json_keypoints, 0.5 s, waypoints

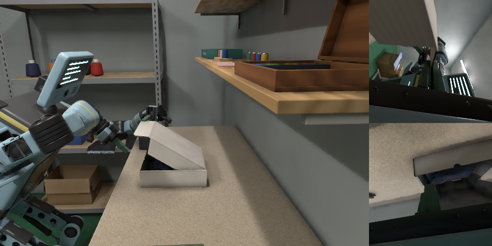R 497 -90 153, 67 0 -74, 0 100 0, 0. L 557 98 223, -27 -96 2, 6 1 100, 3. Base. Camera 736 -1146 561, 1 96 -27, 100 -1 -1
{"right": {"points": [416.8, -89.8, 242.0, 496.9, -99.7, 152.6, 497.0, -79.7, 152.7]}, "left": {"points": [589.3, 213.9, 220.6, 557.7, 98.5, 234.8, 556.3, 98.3, 211.9]}, "base": [0.0, 0.0, 0.000]}

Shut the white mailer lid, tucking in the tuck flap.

{"right": {"points": [440.3, -58.6, 269.6, 502.8, -69.0, 167.2, 502.9, -48.5, 167.2]}, "left": {"points": [588.8, 212.8, 213.4, 554.3, 97.4, 220.3, 559.0, 97.1, 196.6]}}
